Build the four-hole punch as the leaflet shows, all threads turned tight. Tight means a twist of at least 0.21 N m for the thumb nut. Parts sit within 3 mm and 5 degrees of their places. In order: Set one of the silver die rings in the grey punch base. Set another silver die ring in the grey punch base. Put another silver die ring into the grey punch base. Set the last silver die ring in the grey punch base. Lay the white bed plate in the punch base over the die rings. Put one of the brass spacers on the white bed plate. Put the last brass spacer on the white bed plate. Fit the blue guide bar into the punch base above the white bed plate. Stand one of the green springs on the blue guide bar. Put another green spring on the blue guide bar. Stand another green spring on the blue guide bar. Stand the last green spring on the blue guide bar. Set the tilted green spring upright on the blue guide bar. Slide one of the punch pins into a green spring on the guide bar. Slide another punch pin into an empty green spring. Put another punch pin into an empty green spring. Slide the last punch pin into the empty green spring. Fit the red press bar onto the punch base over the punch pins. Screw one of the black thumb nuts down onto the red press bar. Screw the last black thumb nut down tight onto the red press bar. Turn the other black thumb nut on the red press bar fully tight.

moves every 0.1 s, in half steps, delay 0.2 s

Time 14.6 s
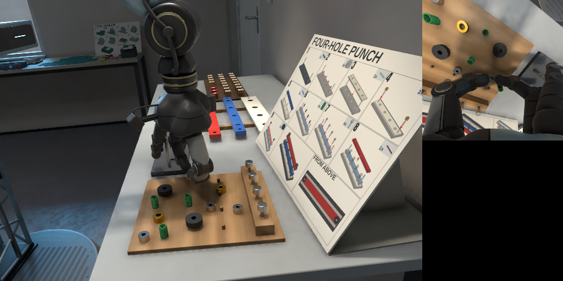C523 R483580387497600505452494588011t500481657i530614666m500515660r470614666e418416389

hold
R500488500
R500472500
R498448501
R499428503
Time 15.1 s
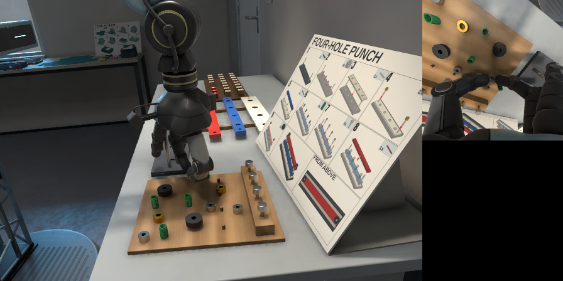C523 R483578387497600505452494588011t500481657i530614666m500515660r470614666e417414390

R498410511500502500500
R494408525500506500500e466432537
R487430555500510500500e477438550
R481458581500514500500
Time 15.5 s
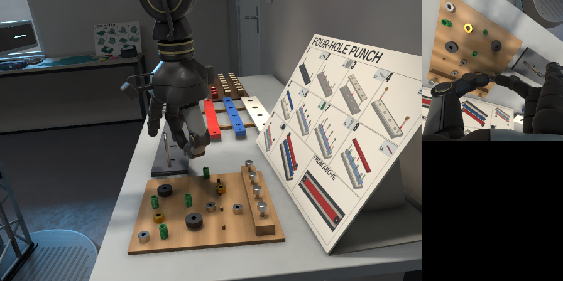C523 R482564389498600505453495588011t500481657i530614666m500515660r470614666e411405392

R478492594501516502500
R476512597501516502500
R477526599501516502500
R477528599500516500500
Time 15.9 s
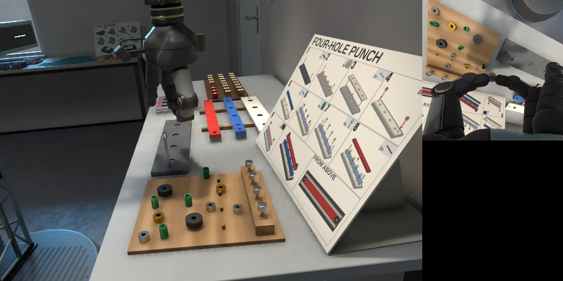C523 R479554404498600505462495592011t500481657i530614666m500515660r470614666e408394404

R477526599500516500500
R476526597500518500500
R477526599503518501500
R477526599503516501500
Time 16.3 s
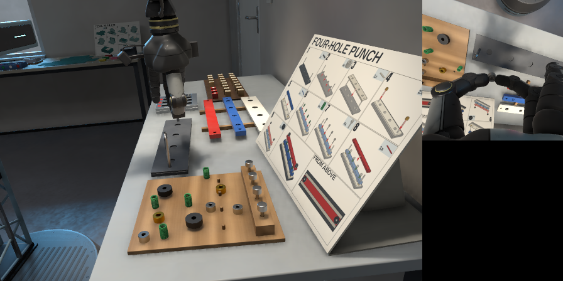C523 R473560425499600505474495596011t500481657i530614666m500515660r470614666e413392417

R478526594500514500500
R477526588500514500500
R482526576500514500500
R486530558500510500500
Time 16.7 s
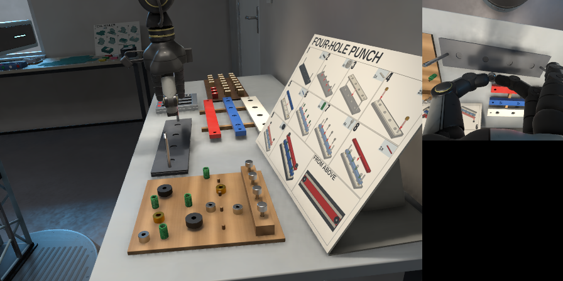C523 R468566446499600505486495599011t500481657i530614666m500515660r470614666e419393431

R491534537
R496536514502502499500
R500528500
R499518498
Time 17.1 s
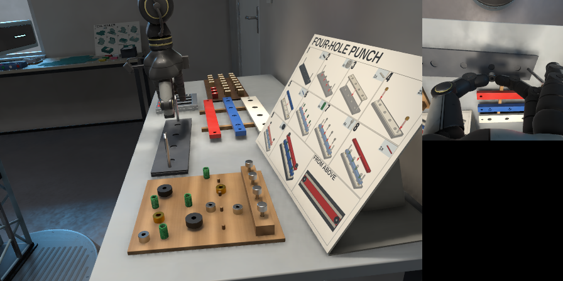C523 R465573459500600505494495600011t500481657i530614666m500515660r470614666e425397443

R501506502500500500500
hold
R500500500
hold
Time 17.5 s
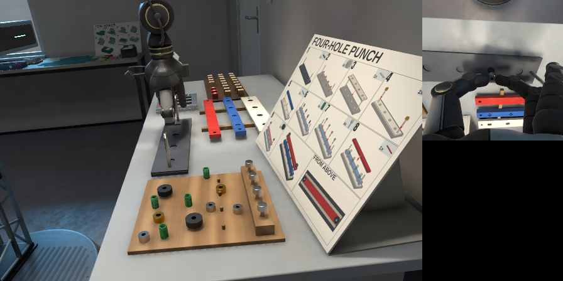C523 R465577459500600505494495600011t500481657i530614666m500515660r470614666e426399443

hold
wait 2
R502510499
R504520499
R504526499
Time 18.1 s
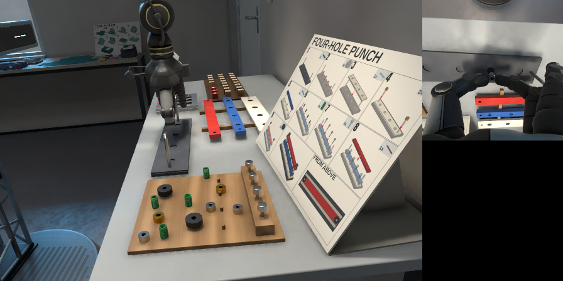C523 R465577459500600505494495600011t500481657i530614666m500515660r470614666e426399443

R504526499
R501524497
R499520498
R500514500
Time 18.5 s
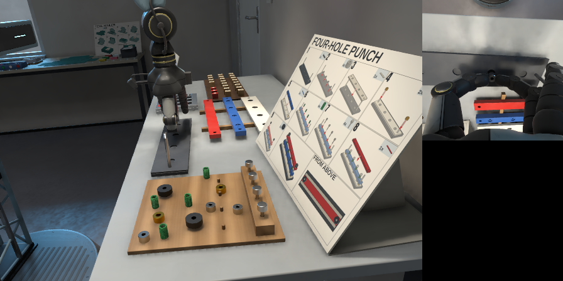C523 R466583459499600505494495600011t500481657i530614666m500515660r470614666e430403443

R500512500
R500510500
R500508500t500501500
Rm500499500
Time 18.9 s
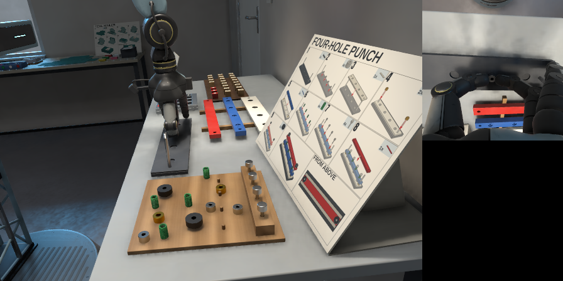C523 R466586459499600505494495600011t500481657i530614666m500515660r470614666e432406443

Rt500499500m500501500
hold
Rt500498500m500502500
Rt500498500
Rt500496500m500504500
Rt500497500i500503498m500504500r500503498
Rt500499500i500507494r500507494
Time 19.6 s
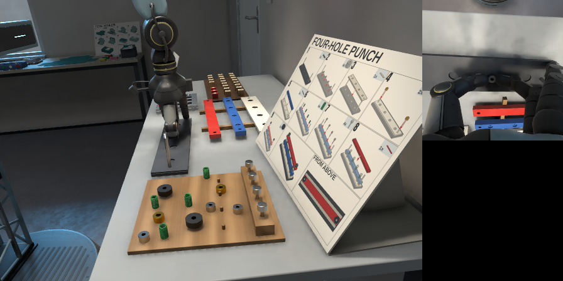C523 R466587459500600505494495600014t500479657i530614666m500516660r470614666e433407444

Ri500508493r500508493
Ri500505496r500505496
hold
Ri500505496r500505496
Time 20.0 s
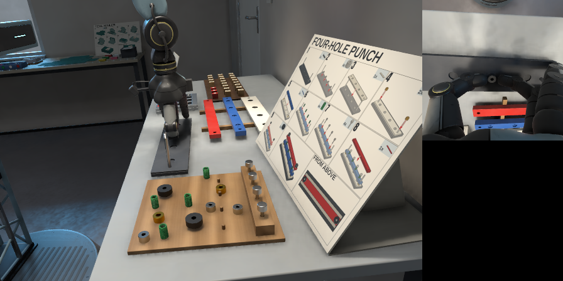C523 R466586459500600505494495600020t500477657i530617664m500520660r470617664e433407443

Ri500505496r500505496
Ri500504496r500504496
hold
R500496500i500503497r500503497
R498494501t500502500i500503497m500498500r500503497
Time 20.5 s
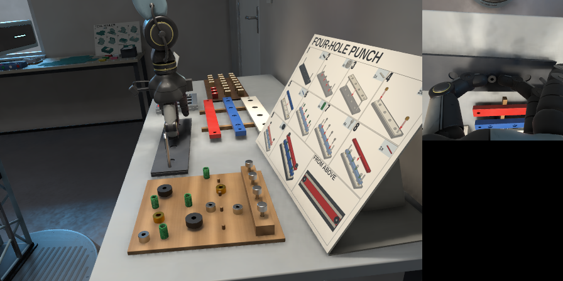C523 R466586459500600505494495600020t500477657i530621660m500520660r470621660e433407443

R498494501t500505500m500495500
hold
Rm500495500
Rt500498500m500495500
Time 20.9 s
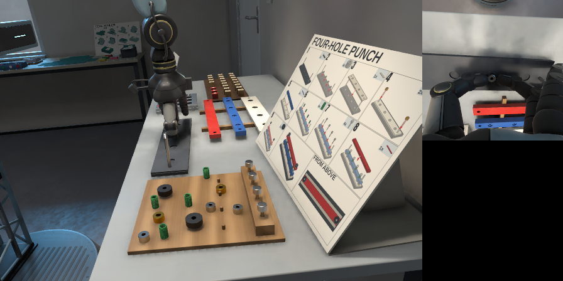C523 R466585459500600505494495600014t500480657i530621661m500518660r470621661e432406444

Rt500498500m500495500
Rt500501499i500503497m500498499r500503497
Ri500501499m500499498r500501499
Rt500504499i500499501m500498498r500499501
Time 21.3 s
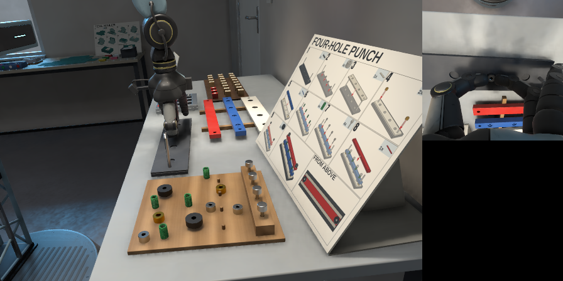C523 R466585459500600505494495600010t500479658i530620661m500513660r470620661e432406444

Ri500499501r500499501
Ri500499501r500499501
hold
hold
